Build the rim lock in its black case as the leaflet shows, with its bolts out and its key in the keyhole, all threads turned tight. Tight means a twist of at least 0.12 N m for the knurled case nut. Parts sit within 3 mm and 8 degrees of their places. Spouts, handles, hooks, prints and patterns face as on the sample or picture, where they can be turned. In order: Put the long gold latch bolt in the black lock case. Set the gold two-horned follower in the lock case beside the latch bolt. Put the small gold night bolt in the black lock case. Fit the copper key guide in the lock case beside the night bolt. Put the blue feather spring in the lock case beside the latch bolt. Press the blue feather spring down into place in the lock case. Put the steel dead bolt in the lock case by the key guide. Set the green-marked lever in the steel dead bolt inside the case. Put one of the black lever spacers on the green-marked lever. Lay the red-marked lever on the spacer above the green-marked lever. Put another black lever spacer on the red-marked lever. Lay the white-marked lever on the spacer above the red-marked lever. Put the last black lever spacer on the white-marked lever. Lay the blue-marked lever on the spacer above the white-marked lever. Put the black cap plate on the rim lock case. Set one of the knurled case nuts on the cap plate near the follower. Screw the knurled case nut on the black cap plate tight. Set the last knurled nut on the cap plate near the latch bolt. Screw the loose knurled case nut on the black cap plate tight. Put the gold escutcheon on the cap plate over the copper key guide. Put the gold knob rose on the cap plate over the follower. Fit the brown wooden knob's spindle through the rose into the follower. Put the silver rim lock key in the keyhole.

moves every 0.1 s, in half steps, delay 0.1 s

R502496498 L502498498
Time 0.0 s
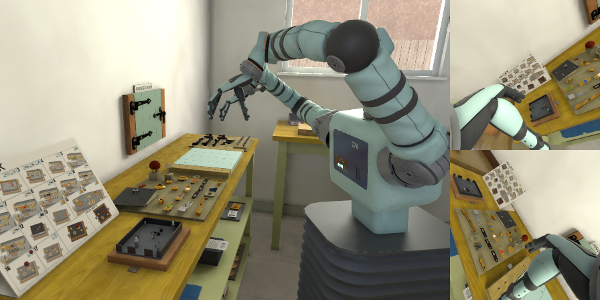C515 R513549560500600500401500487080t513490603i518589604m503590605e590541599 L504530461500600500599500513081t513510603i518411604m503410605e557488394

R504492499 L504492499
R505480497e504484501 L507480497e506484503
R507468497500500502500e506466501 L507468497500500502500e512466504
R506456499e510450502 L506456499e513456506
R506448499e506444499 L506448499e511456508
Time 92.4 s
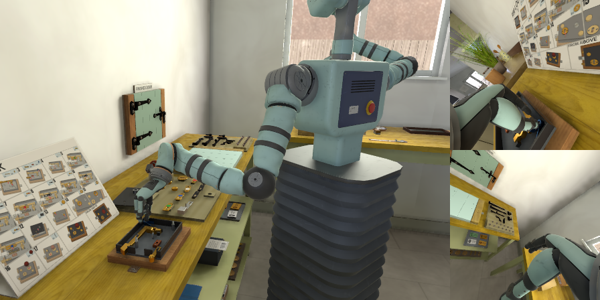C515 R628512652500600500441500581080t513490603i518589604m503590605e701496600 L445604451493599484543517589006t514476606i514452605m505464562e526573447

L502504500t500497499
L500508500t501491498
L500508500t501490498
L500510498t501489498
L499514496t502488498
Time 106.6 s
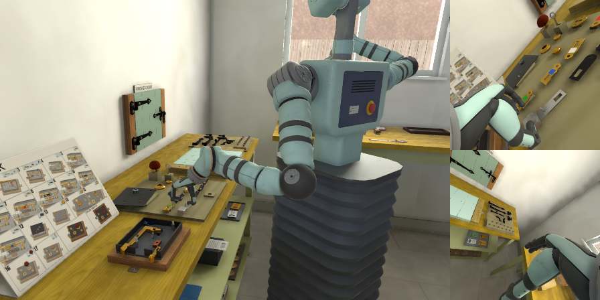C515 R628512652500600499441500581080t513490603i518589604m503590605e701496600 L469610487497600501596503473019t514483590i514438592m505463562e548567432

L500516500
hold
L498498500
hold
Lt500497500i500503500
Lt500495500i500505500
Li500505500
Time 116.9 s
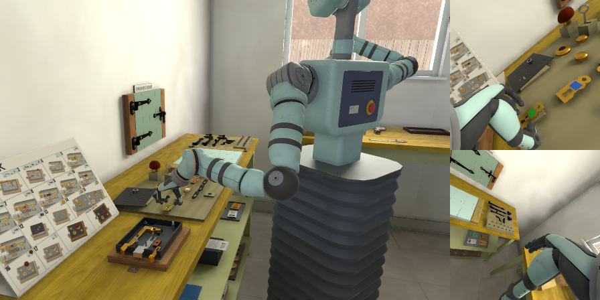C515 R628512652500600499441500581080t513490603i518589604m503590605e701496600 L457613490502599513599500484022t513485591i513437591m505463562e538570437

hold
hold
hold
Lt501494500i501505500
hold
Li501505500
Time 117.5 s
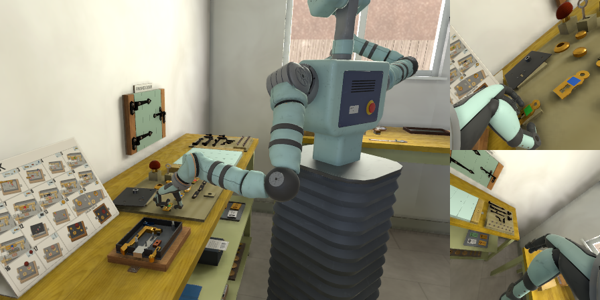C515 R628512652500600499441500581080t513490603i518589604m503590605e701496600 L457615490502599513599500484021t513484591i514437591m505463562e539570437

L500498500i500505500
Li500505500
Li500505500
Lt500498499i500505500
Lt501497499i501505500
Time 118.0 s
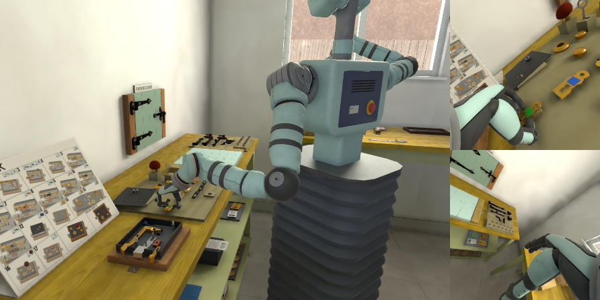C515 R628512652500600499441500581080t513490603i518589604m503590605e701496600 L457615490502599513599500484012t514479591i514445592m505463562e539570437

Lt500500499i500501500
Lt500498499i500502498m500500499
Lt500497499i501503498m500500497
Lt500496499i501504498
Lm500500497
Lm500500497
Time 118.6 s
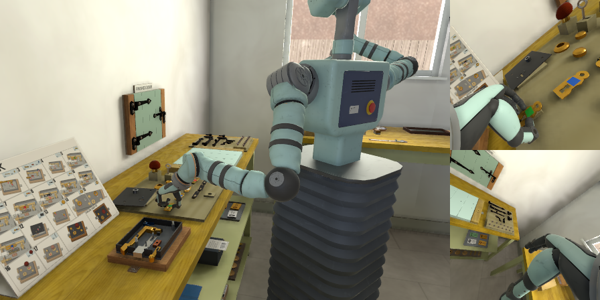C515 R628512652500600499441500581080t513490603i518589604m503590605e701496600 L457615490502599513599500484009t514477590i515447591m505463560e539570437

hold
Lm500500497
hold
L498496500
L498486500m500499498
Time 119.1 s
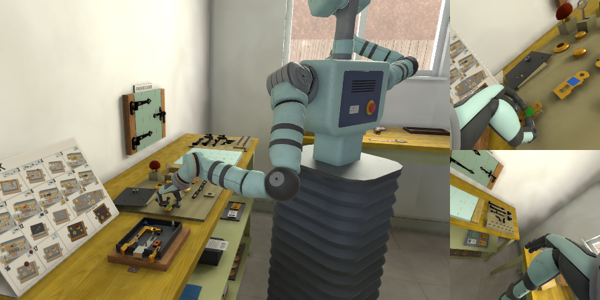C515 R628512652500600499441500581080t513490603i518589604m503590605e701496600 L457615490502599513599500484009t514476591i515447591m505463556e539570437

L499474492
L498460477
L495454455500502500500
L496458426
L495464410500502500500
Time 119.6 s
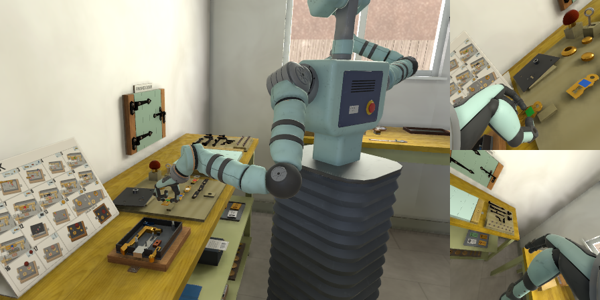C515 R628512653500600499441500581080t513490603i518589604m503590605e701496600 L456606483502599513599500483009t514476591i515447591m505462554e539566432

L492474401500504500500e520448451
L493484399498504502500e521450457
L493490397e519448461
L493494397498502500500e514452466
L493500399498504500500e511460473
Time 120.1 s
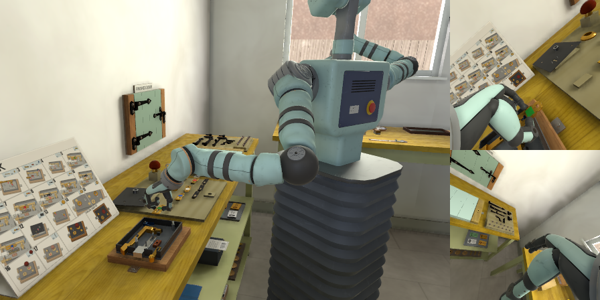C515 R628512652500600499441500581080t513490603i518589604m503590605e701496600 L455601455502599513598500481009t514476591i515447591m505462554e543551418

L492506403
L492512414498502502500
L495520436
L498522463
L498518486
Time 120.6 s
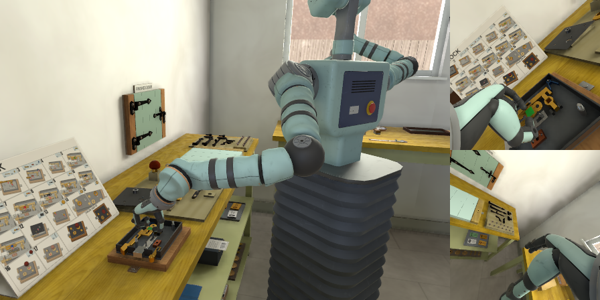C515 R628512652500600500441500581080t513490603i518589604m503590605e701496600 L453605433502599512598501479009t514476591i515447591m505462554e544544414

hold
hold
hold
hold
L500500500500502500500
L500506500
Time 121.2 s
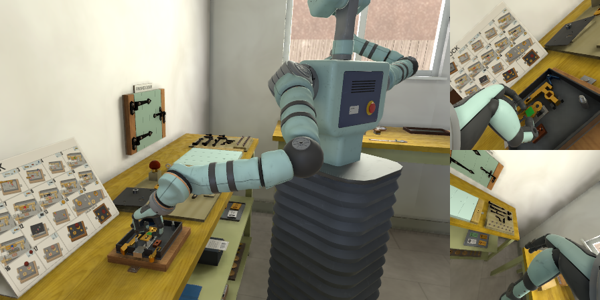C515 R628512652500600500441500581080t513490603i518589604m503590605e701496600 L453607432502599511598501479009t514476591i515447591m505462554e544545414

L500512502
L500514502
L500514500
hold
L500500502
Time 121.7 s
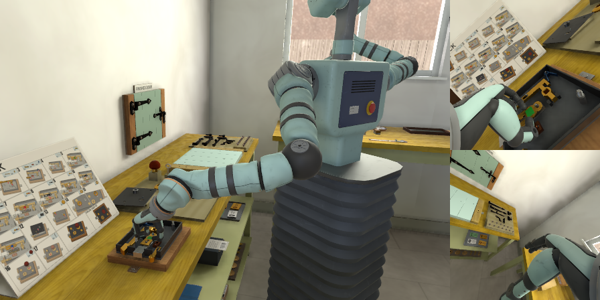C515 R628512652500600500441500581080t513490603i518589604m503590605e701496600 L453610432502599511597501478009t514476591i515447591m505462554e544547416

hold
hold
Li500503499
Lt500499500i500501500
Lt500501500i500499500
Lt500502500
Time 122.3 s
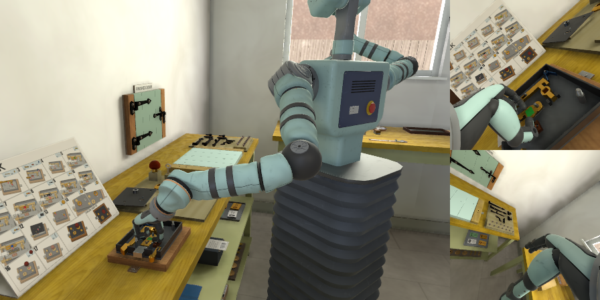C515 R628512652500600500441500581080t513490603i518589604m503590605e701496600 L453611432502599511597501478009t514476591i515447592m505462554e544547416

Lt500503500i500498500
Lt500504501i500497500
Lt499505501i499496500
Lt499506501
Li500498500
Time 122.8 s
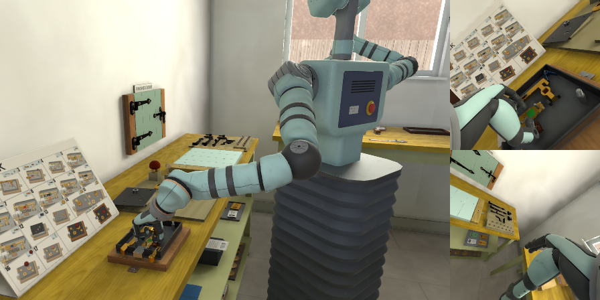C515 R628512652500600500441500581080t513490603i518589604m503590605e701496600 L453611432502599511597501478012t514478590i515444592m505462554e544547416

Lt499506501
Lt499506501
Lt500507501
hold
Lt500507501
hold
L504496501t500504501i500501500m500501508
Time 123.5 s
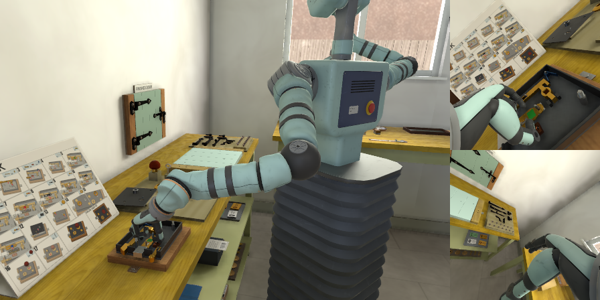C515 R628512652500600499441500581080t513490603i518589604m503590605e701496600 L452611432502599511597501478016t514480590i515442592m505462554e544547416

L503488507t500498501
L503476517t500496500
L509472542t500495500
L517476570500500498500t500499499i500501499e514504502
L522480589t500497499i500503499m500500499e514518511
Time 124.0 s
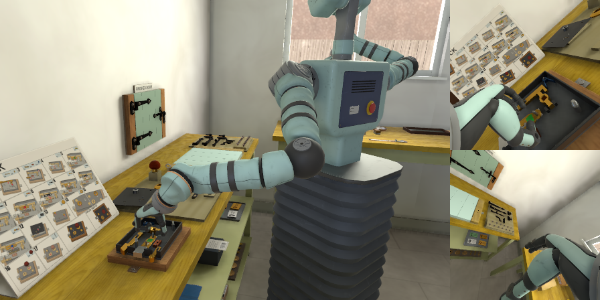C515 R628512652500600500441500581080t513490603i518589604m503590605e701496600 L454607436502599511598501478016t514481591i515443592m505463562e545546415

L524482597t500499500i499500500m500500501
L526488600t500498500i500502500m500500499
L524490599i500498500m500500501
L524492599i500499500
L524492599502502498500
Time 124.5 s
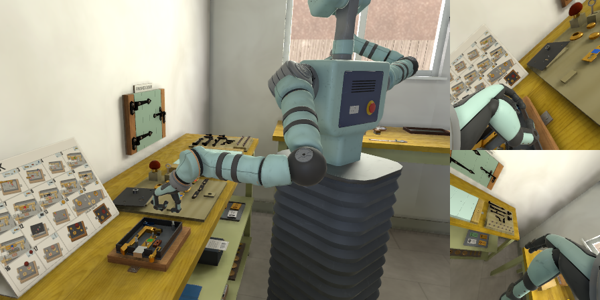C515 R628512652500600499441500581080t513490603i518589604m503590605e701496600 L461603462502599511598500478013t514479590i515444591m505463562e548553419

L524494599e493548541
L526496600
L526496600
L524498599
L524498599502502498500
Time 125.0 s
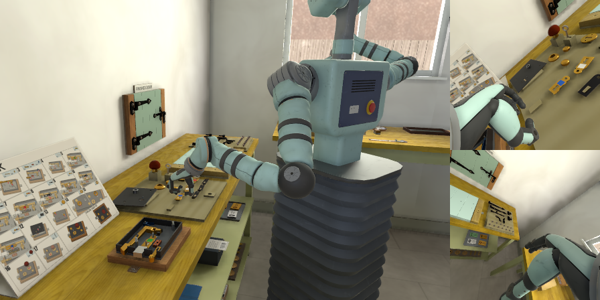C515 R628512652500600499441500581080t513490603i518589604m503590605e701496600 L469602490503599512597500477013t514479590i514443591m505463563e546566431

L526498600
L524500597
L524500597
L526502598
L526504598
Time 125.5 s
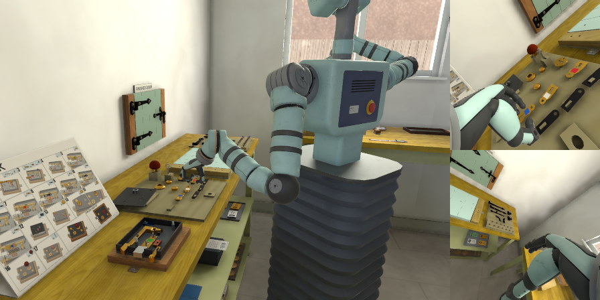C515 R628512652500600499441500581080t513490603i518589604m503590605e701496600 L476602517503599512597500477013t514479590i514443591m505463563e542579451

L524506597502500498500e475520565
L524506597e466512555
L522510587e467508549
L518514574e472504544
L512518547
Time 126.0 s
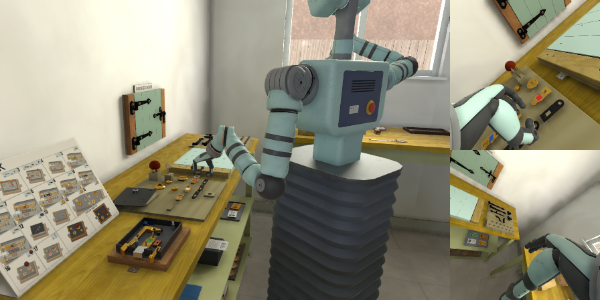C515 R628512653500600499441500581080t513490603i518589604m503590605e701496600 L483604544504599513597499477013t514479590i514443591m505463563e536584470

L506516523
L503510507502502500500
hold
L499498496
hold
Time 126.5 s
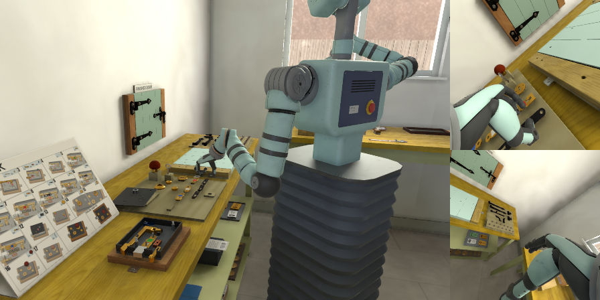C515 R628512653500600499441500581080t513490603i518589604m503590605e701496600 L485608552504599513597500476013t514479590i514443591m505463563e535584474

hold
hold
hold
L499498496
hold
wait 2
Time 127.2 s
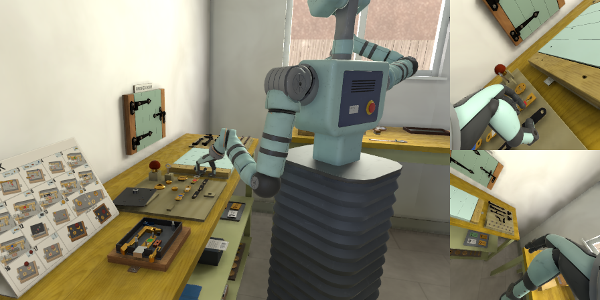C515 R628512653500600499441500581080t513490603i518589604m503590605e701496600 L485608551504599513597500476013t514479590i514443591m505463563e535584473

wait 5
L496512499
L494526499500498500500
L496528499
L498524500
L498514498
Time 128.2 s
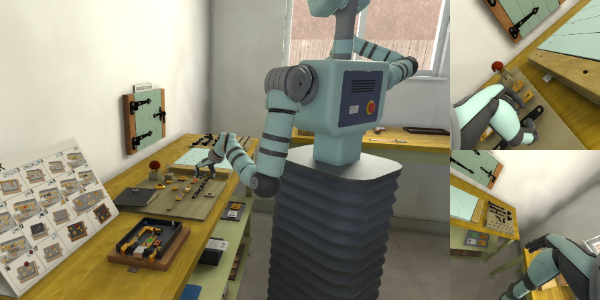C515 R628512653500600499441500581080t513490603i518589604m503590605e701496600 L484612551504599513597500477013t514479590i514443591m505463563e534584473

hold
hold
L500498498
hold
hold
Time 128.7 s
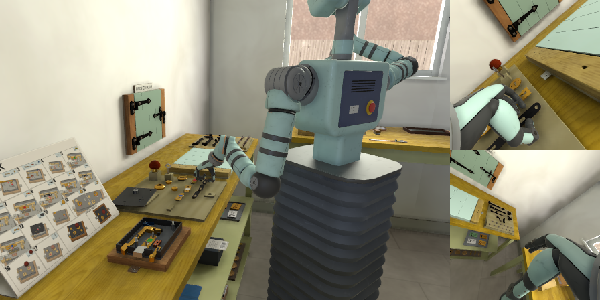C515 R628512653500600499441500581080t513490603i518589604m503590605e701496600 L484615551503599513597500477013t514479590i514443591m505463563e534584472

Lt501498500i500502500
Lt501495500i500504500
hold
Li500505500
Lt500498500i501505500
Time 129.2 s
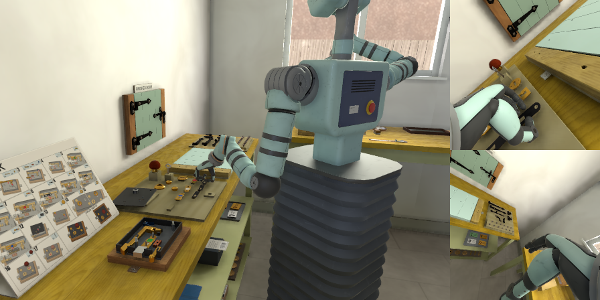C515 R628512653500600499441500581080t513490603i518589604m503590605e701496600 L484615551504599513597500477008t515475590i515446591m505463563e534584472

hold
Lt500502500i500501500
Lt500499499i500502499m500500498
Lm500500497
Lt500496499i500503499
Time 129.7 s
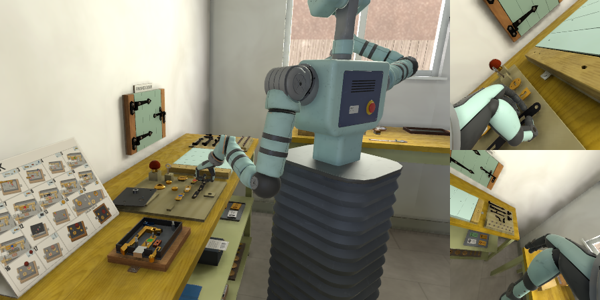C515 R628512653500600499441500581080t513490603i518589604m503590605e701496600 L484615551504599513597500477006t515475590i515449592m505463562e534584472

Lm500500497
Lm500500497
hold
Lm500500497
L498492498
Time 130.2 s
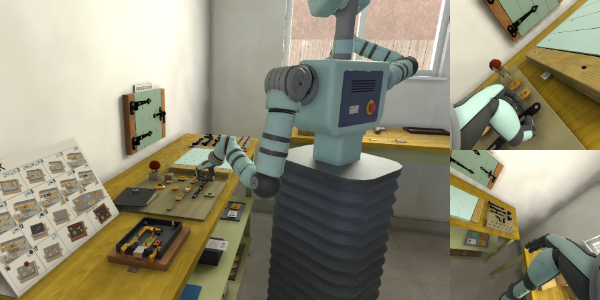C515 R628512653500600499441500581080t513490603i518589604m503590605e701496600 L484615551503599513597500477005t515474590i515450591m505463558e534584472

L497482495
L493470481
L489462458e497494471
L483462432
L479468409
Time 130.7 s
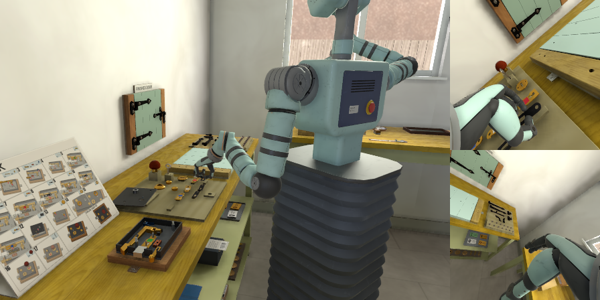C515 R628512653500600499441501581080t513490603i518589604m503590605e701496600 L483609547504599513597500477005t514474591i515450592m506463556e534584469

L474474398
L473480396e501468411
L473484394498498502500e503458409
L473486396
L473490396
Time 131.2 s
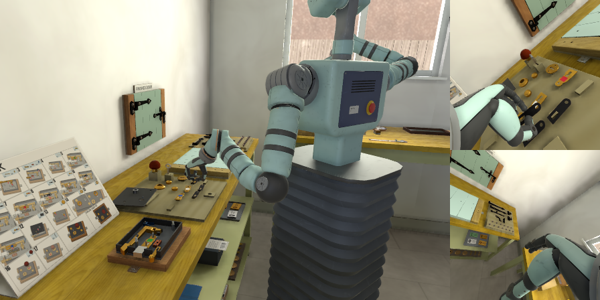C515 R628512652500600499441500581080t513490603i518589604m503590605e701496600 L476603520503599513597500477005t514474591i515450592m506463556e535576447

L475492396
L473492396
L473494396498498500500
L473496396
L473496396
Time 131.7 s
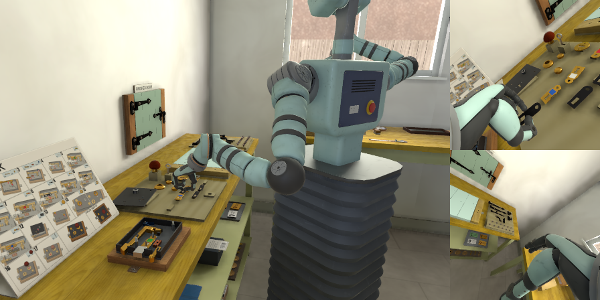C515 R628512652500600499441500581080t513490603i518589604m503590605e701496600 L469601492503599513598500478005t514474591i515450592m506463556e539559425

L473498396
L474500398498498502500
L473500396
L473502396
L473504398e503462482
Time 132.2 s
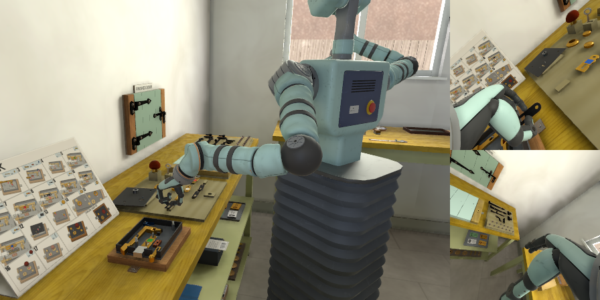C515 R628512652500600499441500581080t513490603i518589604m503590605e701496600 L461601463503599512598500479005t514474591i515450592m506463556e543542413

L473506398e511494496
L475510405t501497498m500500499e511516506
L479514417e506530513
L487518443e502530514
L493520470
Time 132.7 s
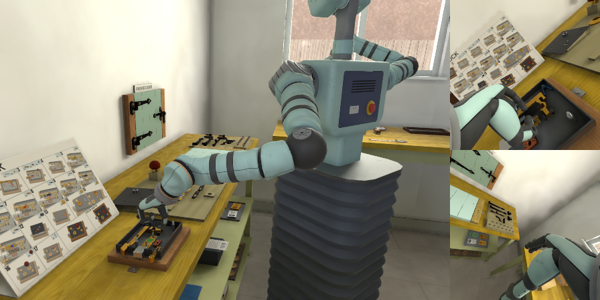C515 R628512652500600500441500581080t513490603i518589604m503590605e701496600 L454603436502599512598500479005t515474590i515450592m506463555e545541412

L496512489
L498504500498498500500
L500498502
hold
hold
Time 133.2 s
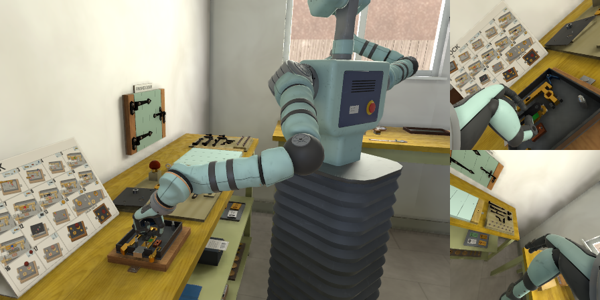C515 R628512652500600500441500581080t513490603i518589604m503590605e701496600 L453607432502599511598500480005t515474590i515450592m506463555e544543414

hold
L500498502
hold
L500498502
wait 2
L500498502500502500500
L500502502
L500508502
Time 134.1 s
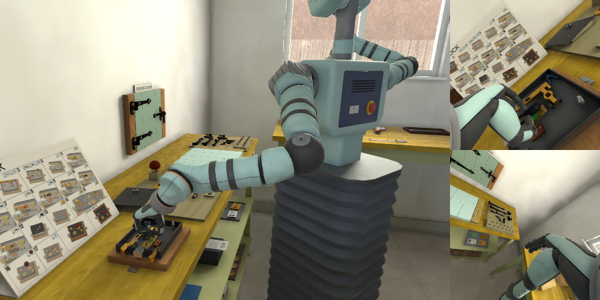C515 R628512652500600500441500581080t513490603i518589604m503590605e701496600 L454607432502599511598500479005t515474590i515450592m506463555e544543414

L500512500
L498514500
L500514502
L500508502
hold
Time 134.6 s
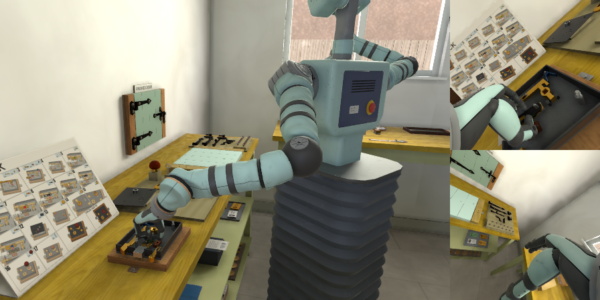C515 R628512652500600499441500581080t513490603i518589604m503590605e701496600 L453610432503599511598500479005t515474590i515449592m506463555e544545415

hold
hold
Lt500499500i500502499
Lt500501500i500501500
Li500499500
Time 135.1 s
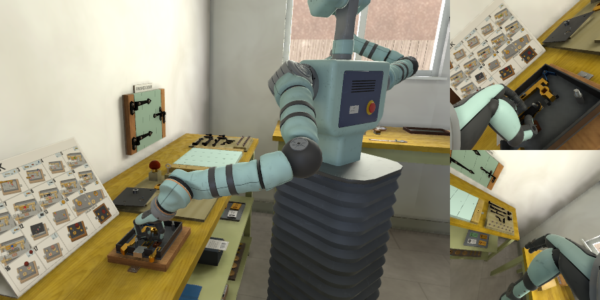C515 R628512652500600500441500581080t513490603i518589604m503590605e701496600 L453611432503599511598500479005t515474590i515449592m506463555e544546415

Lt500502500i500498500
Lt500503500i500497500
Lt499505500i499494499m500500502
Lt499504501i499495500m500500503
Lt499504501
